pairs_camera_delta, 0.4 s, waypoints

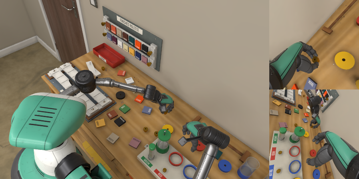R 228 212 908, 0 68 73, -17 -72 67, 64, tips 15 7 125, 23 87 125, 6 86 125, -10 40 66, -22 39 60. L 172 121 1228, 0 68 73, -88 35 -32, 16, tips 15 -32 123, 24 -63 125, 6 -64 124, -10 -43 56, -22 -42 51. Base. Camera 1042, -1 -68 -73

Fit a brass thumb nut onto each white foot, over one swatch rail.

R: position x=-47 y=-48 z=+49 rotation rx=-0.3 ry=-22.2 rz=-23.8 grip=-17 thumb thumb_x=+1 thumb_y=+14 thumb_z=-1 index index_x=+0 index_y=-10 index_z=+0 middle middle_x=+0 middle_y=-9 middle_z=-1 ring ring_x=+0 ring_y=-1 ring_z=-1 little little_x=+0 little_y=+0 little_z=+0 | L: position x=-101 y=-35 z=+5 rotation rx=-0.2 ry=-25.0 rz=-26.6 grip=-15 thumb thumb_x=+4 thumb_y=-30 thumb_z=-13 index index_x=-3 index_y=+16 index_z=-6 middle middle_x=+0 middle_y=+16 middle_z=-7 ring ring_x=+0 ring_y=+0 ring_z=+0 little little_x=+1 little_y=+1 little_z=+1 | base forward=+0 left=+0 turn_left=+0.0
